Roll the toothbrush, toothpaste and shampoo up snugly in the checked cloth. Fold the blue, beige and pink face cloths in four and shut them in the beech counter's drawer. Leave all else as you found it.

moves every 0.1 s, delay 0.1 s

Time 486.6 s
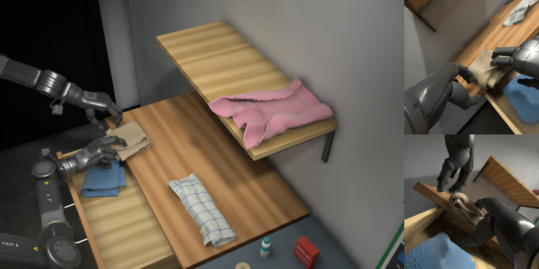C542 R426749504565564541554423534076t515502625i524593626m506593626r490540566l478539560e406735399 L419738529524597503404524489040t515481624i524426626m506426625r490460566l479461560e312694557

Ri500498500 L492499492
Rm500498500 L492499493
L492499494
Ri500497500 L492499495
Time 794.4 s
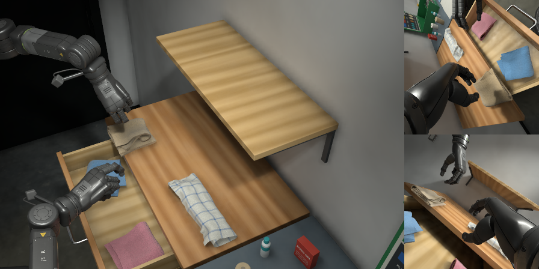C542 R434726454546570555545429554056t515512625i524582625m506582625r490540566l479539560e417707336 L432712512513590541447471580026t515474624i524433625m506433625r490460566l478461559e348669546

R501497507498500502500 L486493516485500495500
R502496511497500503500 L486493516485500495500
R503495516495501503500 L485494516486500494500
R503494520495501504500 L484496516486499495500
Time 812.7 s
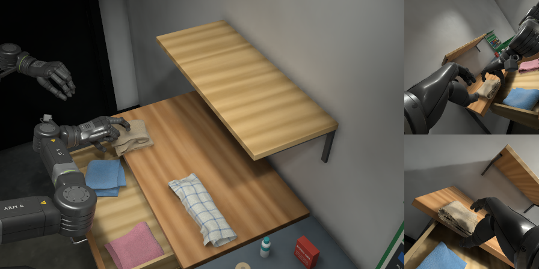C542 R426737510548583529571444542085t515497624i523597626m506597625r490541566l479539559e421704414 L389711534561574473432567529026t515474624i524433625m506433625r490460566l478461559e269675552

R498509499502502496500
R498509499
R498510499501501499500
R499509499501501499500
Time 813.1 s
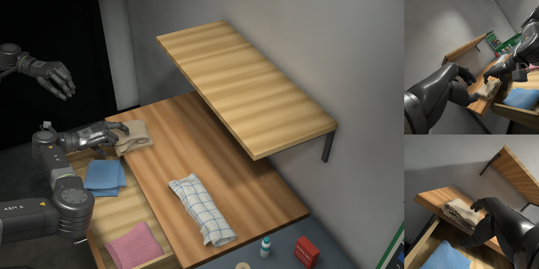C542 R425742511553580530570440539085t515497624i523597626m506597625r490541566l479539559e418707416 L389711534561574473432567529026t515474624i524433625m506433625r490460566l478461559e269675552

R500509499500501499500
R500507499
R499504499
R498502498
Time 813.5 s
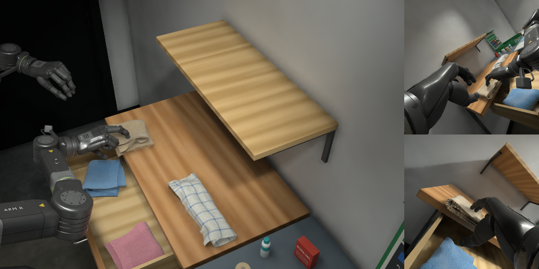C542 R425746511554579529569439538085t515497624i523597626m506597625r490541566l479539559e417710416 L389711534561574473432567529026t515474624i524433625m506433625r490460566l478461559e269675552

R497500498
R497499497
R496499497e500498502
R496499497
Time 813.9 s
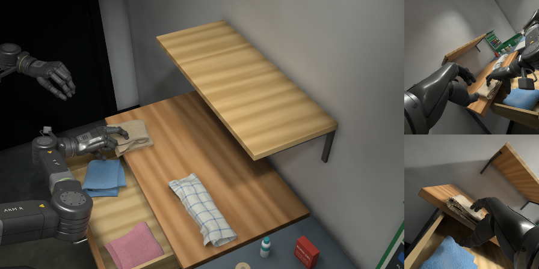C542 R424746510554579529569439538086t515497624i523597625m506597625r490541566l479539559e417711416 L389711534561574473432567529026t515474624i524433625m506433625r490460566l478461559e269675552

R495498497
R496499497
R497499497
R497499497
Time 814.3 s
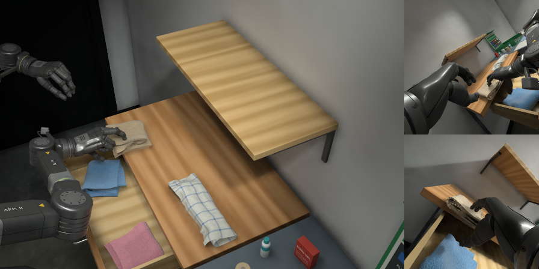C542 R423746509554579529569439538086t515497624i523597625m506597625r490541566l479539559e417710416 L389711534561574473432567529026t515474624i524433625m506433625r490460566l478461559e269675552

hold
hold
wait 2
R500498500501500499500t500506500i500495500m500495500
R501498500502500498500
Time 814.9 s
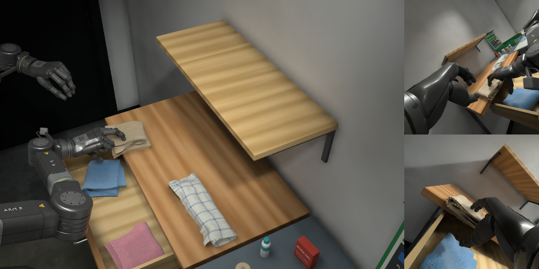C542 R422746509554579529569439538085t515497624i523597625m506597625r490541566l479539559e417711416 L389711534561574473432567529026t515474624i524433625m506433625r490460566l478461559e269675552

R502497501502500497500t500506500m500495500
R503497501502500497500t499505500i500496500m500495500e497505501
R503497501502500496500t499506500i500495500m500495500e496508500
R503498501502500496500m500495500
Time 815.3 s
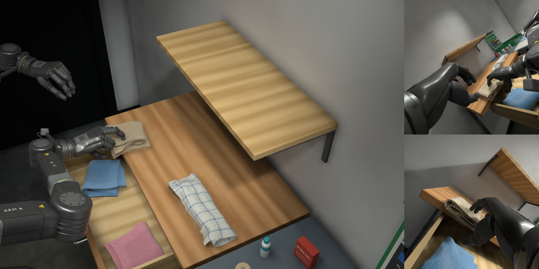C542 R423745510557576532567435536071t515504624i523591625m506591625r490541566l479539559e416711416 L389711534561574473432567529026t515474624i524433625m506433625r490460566l478461559e269675552

R503497501502500497500t500505500i500495500m500495500e495507499
R503497501502500497500t500505500i500495500m500495500e495509498
R503497500502501497500i500495500m500495500e495509499
R502498500502500497500t500504500i500495500m500495500
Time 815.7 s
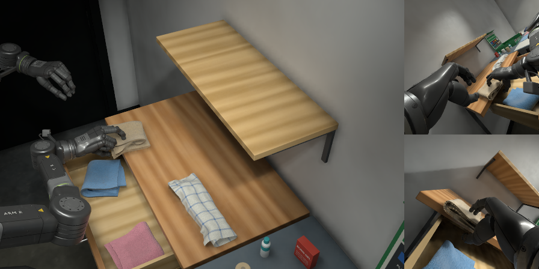C542 R425745511561572533563431534059t515511624i523585625m506584625r490541566l479539559e415715415 L389711534561574473432567529026t515474624i524433625m506433625r490460566l478461559e269675552

R502497500501500498500t500504500i500495500m500495500
R502497500501500498500t500504500i500495500m500495500
R502497501502500498500t500504500i500495500m500495500e496506500
R502498501502500498500t500504500i500495500m500495500e495509499
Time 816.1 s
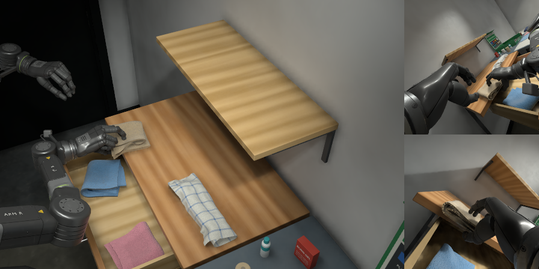C542 R426744511563569535561428533049t515515624i523579625m506578625r490541566l479539559e414716415 L389711534561574473432567529026t515474624i524433625m506433625r490460566l478461559e269675552

R502498500501500498500t500504500i500495500m500495500e495508498
R501498499501500498500t500504500i500495500m500495500e496506499
R500498499t500504500i500495500m500495500e497504500
R500498499501500499500t500504500i500495500m500495500
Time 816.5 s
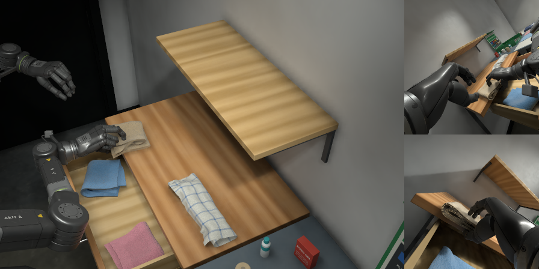C542 R427743512565567536559426532038t515520624i523573626m506573626r490541566l479539559e412719414 L389711534561574473432567529026t515474624i524433625m506433625r490460566l478461559e269675552

R499497499t500504500i500495500m500494500
R499498498500500499500t500504500i500495500m500494500
R499498498501500498500t500504500i500494500m500494500
R500498499t500504500i500494500m500494499
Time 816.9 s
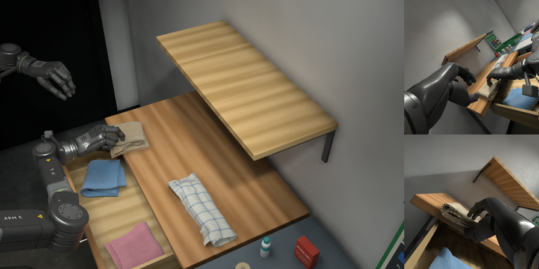C542 R427743512566566536558425531028t515524624i523567626m506567626r490541566l479539559e412719414 L389711534561574473432567529026t515474624i524433625m506433625r490460566l478461559e269675552

R500498499t500505500i500494500m500493499
Rt500505500i500494499m500493499
R499498498500500499500t500505500i500493500
R499498498t500505500i500493500m500494500
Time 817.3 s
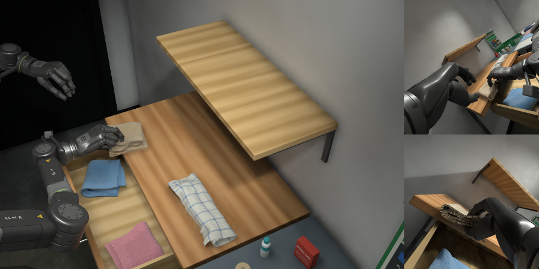C542 R427742512567565536557424531018t515528625i524561626m506561626r490541566l479539559e412719414 L389711534561574473432567529026t515474624i524433625m506433625r490460566l478461559e269675552

Rt500506500i500493500m500494500
R500498499t500506500i500491499m500493499
Rt500508499i499490498m500491498
Ri499493498m500494497
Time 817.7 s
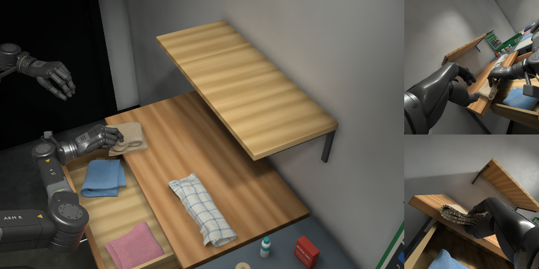C542 R427742512567564536557423531013t515530626i525557627m507559627r490541566l479539559e412719414 L389711534561574473432567529026t515474624i524433625m506433625r490460566l478461559e269675552

R499500499t501516495i497490496m499490495r500500498l500500498
Rt502523493i496486495m499487494r500500497l501500497
Rt502524492i496485495m498486494
Rr499500497l501501497
Rr499500497
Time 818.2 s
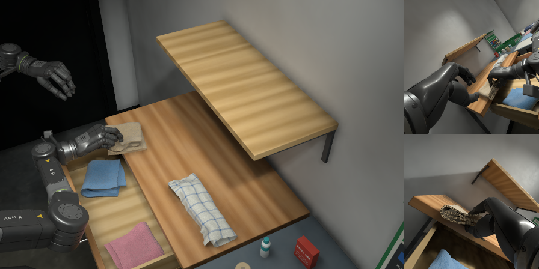C542 R427742512567564536556423530009t515533625i525555627m507558627r491540563l479539557e412719414 L389711534561574473432567529026t515474624i524433625m506433625r490460566l478461559e269675552

Rm500486493l500500498
Rr500500497l500500498
Rl500500498
Rr500501497l500501498
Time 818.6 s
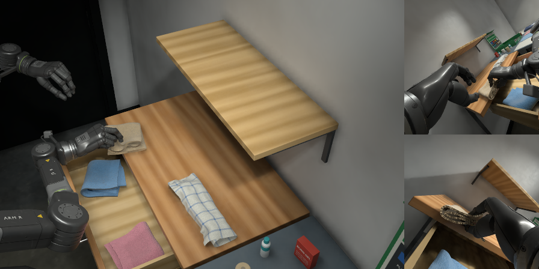C542 R427741512568564537556423530009t515532625i525555627m507557627r490540560l479540554e412719414 L389711534561574473432567529026t515474624i524433625m506433625r490460566l478461559e269675552

Rl500501498
R500499499r500501498
R499497498r500501498l500501499
R498493498l500501499
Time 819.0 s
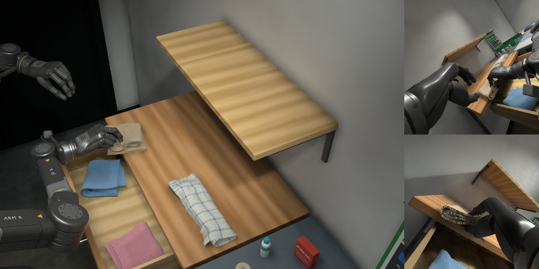C542 R427741512567564537556423530009t516532625i525555627m508557627r490541557l478541552e412719414 L389711534561574473432567529026t515474624i524433625m506433625r490460566l478461559e269675552

R498490497r500501499
R497486496500499500500r500501499
R496484495501498500500
R496484495500498500500
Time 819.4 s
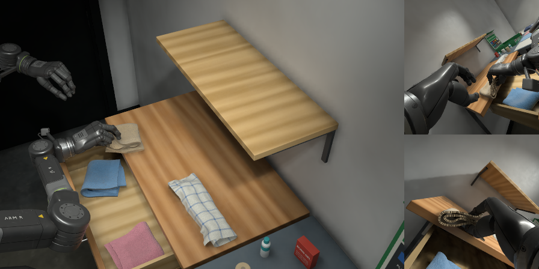C542 R426737511567565537556424531008t515533625i525555627m508557627r490542556l478542551e413718413 L389711534561574473432567529026t515474624i524433625m506433625r490460566l478461559e269675552

R495486495500498500500e506493498
R494486494500497500500e507492497
R495487492500496500500
R496486489500494500500
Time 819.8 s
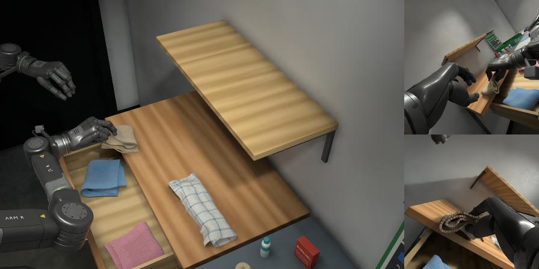C542 R423731509565565540555424534008t516533625i525555627m508557627r490543556l478542551e416716412 L389711534561574473432567529026t515474624i524433625m506433625r490460566l478461559e269675552

R495487487500493500500
R496487485500491500500
R496488485499490501500
R497489484499489501500t501523492
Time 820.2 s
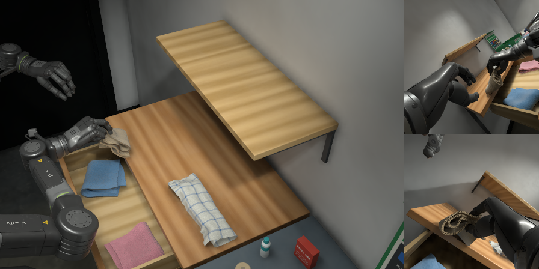C542 R422726504560565546551424540008t516533625i525555627m508556627r490543556l478542551e421713405 L389711534561574473432567529026t515474624i524433625m506433625r490460566l478461559e269675552

R498491483500489501500e514488473
R499493483500489501500
R498495484499488501500
R499497485499488500500
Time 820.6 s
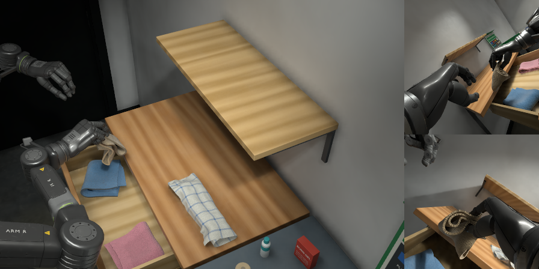C542 R420723497550567555546426549008t517533625i525555627m508556627r490543556l478542551e427709393 L389711534561574473432567529026t515474624i524433625m506433625r490460566l478461559e269675552

R500498485499489500500
R500499485500489501500
R501499485500488501500e506487469
R501500485499487500500e505485468
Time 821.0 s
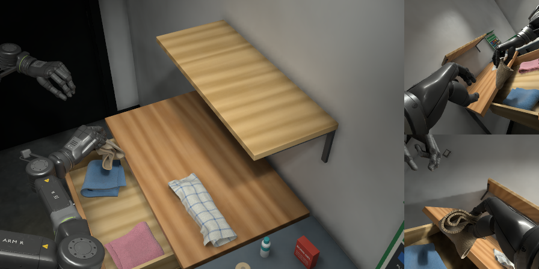C542 R420723492540568562537427557008t517533625i525555627m508556627r490543556l478542551e430705380 L389711534561574473432567529026t515474624i524433625m506433625r490460566l478461559e269675552

R502500484499486500500e502486468
R502500484499486501500e500487468
R502500484499487501500e499489470
R502500485500487500500e498490473
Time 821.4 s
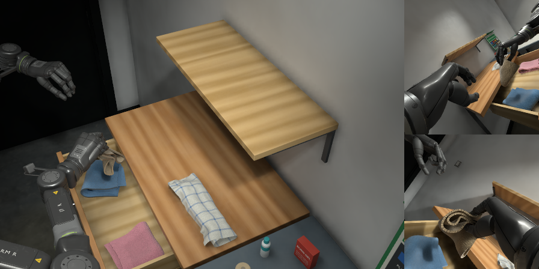C542 R420723486526569567525428564008t518533625i525555627m508555627r490543556l478542551e431699366 L389711534561574473432567529026t515474624i524433625m506433625r490460566l478461559e269675552

R503500486500487500500e497492475
R504500486499487500500
R504501487499487501500
R505501488499488501500
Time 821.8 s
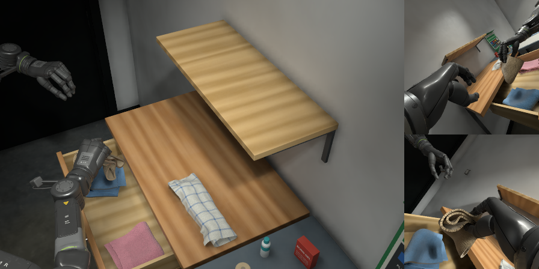C542 R421724480513570570513429569007t519533625i525555627m508555626r490543556l478542551e430695355 L389711534561574473432567529026t515474624i524433625m506433625r490460566l478461559e269675552

R505502489499488500500
R505502491499489500500
R505503491499489500500
R505504492500489500500
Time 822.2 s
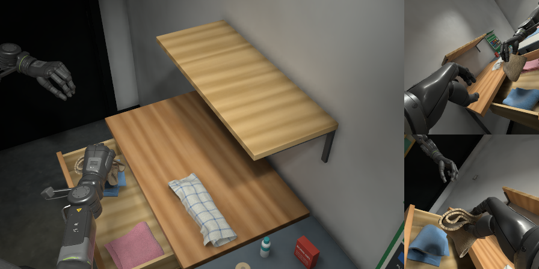C542 R423725476501571570501430571007t519533625i525555627m508555626r490543556l478542551e428695349 L389711534561574473432567529026t515474624i524433625m506433625r490460566l478461559e269675552

R506507491500490500500
R506508491499491500500
R505508492499491500500
R504510493499490500500
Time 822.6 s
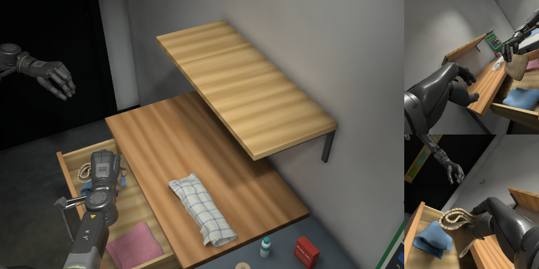C542 R425729473491572569491431572007t520532625i525555627m507554626r490543556l478542551e426699347 L389711534561574473432567529026t515474624i524433625m506433625r490460566l478461559e269675552

R504512493499490500500
R505512493500491499500
R504513493500492500500
R504514493499492500500
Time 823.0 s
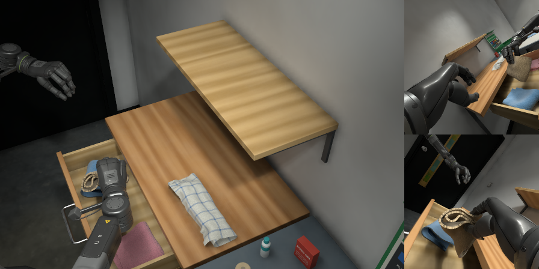C542 R427734470482573566481432570007t520532625i525555627m507554626r490543556l478542551e425703348 L389711534561574473432567529026t515474624i524433625m506433625r490460566l478461559e269675552

R504514494499492500500
R504512495499493499500
R502510496499494499500
R501507497
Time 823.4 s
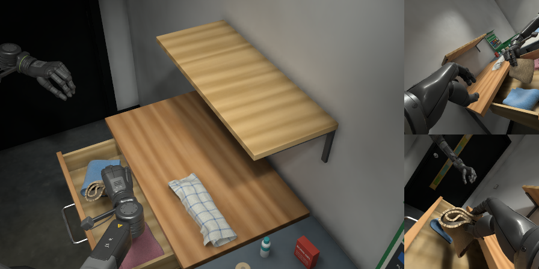C542 R428740468475574562473433569007t520532625i525555627m507554626r490543556l478542551e425705351 L389711534561574473432567529026t515474624i524433625m506433625r490460566l478461559e269675552

R501504497500498500500
R500501498
hold
hold
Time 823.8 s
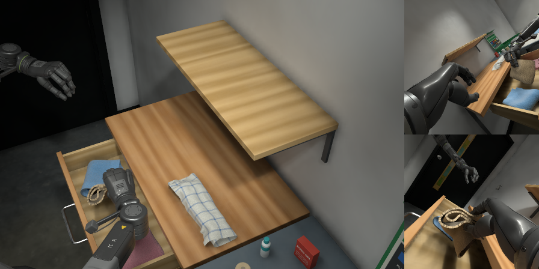C542 R429742467473574562471433568007t520532625i525555627m507554626r490543556l478542551e425706352 L389711534561574473432567529026t515474624i524433625m506433625r490460566l478461559e269675552

hold
hold
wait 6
R500500499501499500500
R499500500502499501500
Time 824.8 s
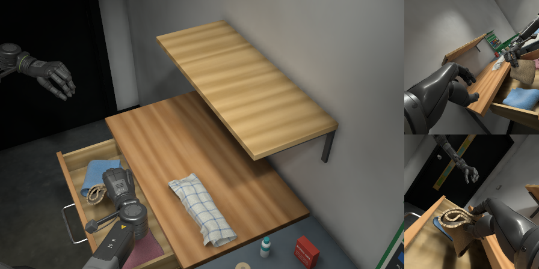C542 R429742467473574562471433568007t520532625i525555627m507554626r490543556l478542551e425706352 L389711534561574473432567529026t515474624i524433625m506433625r490460566l478461559e269675552

R499501501503500501500
R499503502504500501500
R498504503506500502500
R498504504507500503500
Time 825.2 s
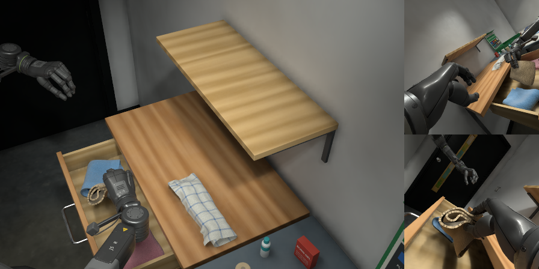C542 R428743468472571565472429565007t520532625i525555627m507554626r490543556l478542551e424709353 L389711534561574473432567529026t515474624i524433625m506433625r490460566l478461559e269675552

R498505504508500503500
R498505504508500503500t497523492
R498504504507500503500
R499503503505500502500
